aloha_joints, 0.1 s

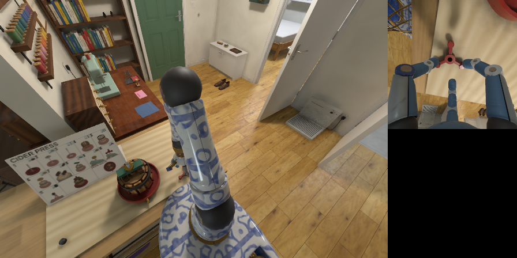R joints 7 31 -3 139 9 10 -6, 351 -48 101, 0 0 -100, 97 -22 0, 52, tips 0 -38 146, 27 15 146, -28 16 146. Torso joints 595. Base. Camera 5 108 856, 55 -36 -75, -55 -83 0
[0.121, 0.541, -0.050, 2.431, 0.162, 0.173, -0.098, 0.36, 0.000, -0.038, 0.146, 0.027, 0.015, 0.146, -0.028, 0.016, 0.146, 0.595, 0.000, 0.000, 0.000]

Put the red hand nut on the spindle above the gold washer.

[0.168, 0.646, -0.019, 2.421, 0.173, 0.071, -0.110, 0.37, 0.000, -0.034, 0.146, 0.029, 0.017, 0.147, -0.030, 0.017, 0.147, 0.595, 0.000, 0.000, 0.000]
